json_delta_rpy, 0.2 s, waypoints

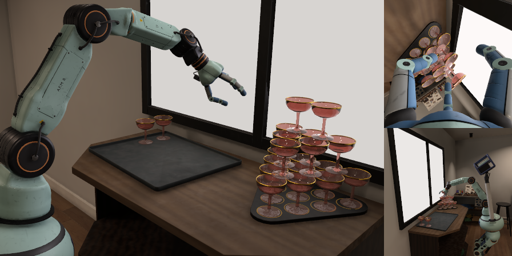R 649 -123 314, 55 -42 -72, 57 -44 70, 95, tips 0 -32 147, 58 33 147, -58 33 147. Base. Camera -387 -978 581, 67 68 -28, 72 -70 2

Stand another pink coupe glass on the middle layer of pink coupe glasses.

{"arm": {"position": {"x": -4.4, "y": 52.3, "z": -16.6}, "rotation": {"roll": 0.5, "pitch": 0.5, "yaw": 3.0}, "thumb": {"thumb_x": 0.0, "thumb_y": -0.1, "thumb_z": 0.0}, "index": {"index_x": 0.8, "index_y": -0.3, "index_z": 0.2}, "middle": {"middle_x": -0.4, "middle_y": 0.1, "middle_z": -0.1}}}
